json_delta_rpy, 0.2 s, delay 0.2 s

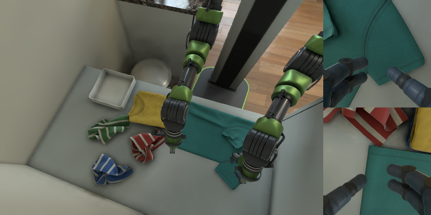R 690 -159 75, -6 -2 -100, -94 -34 7, 26, tips 0 -22 146, 12 21 147, -12 21 146. L 683 121 74, -6 -3 -100, 89 46 -7, 25, tips 0 22 146, 12 -20 146, -12 -20 146. Base. Camera 829 -109 831, -32 -20 -93, -43 90 -5

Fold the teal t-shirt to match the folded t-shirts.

{"right": {"position": {"x": -0.2, "y": 0.1, "z": -14.7}}, "left": {"position": {"x": -0.3, "y": 0.5, "z": -14.5}}}
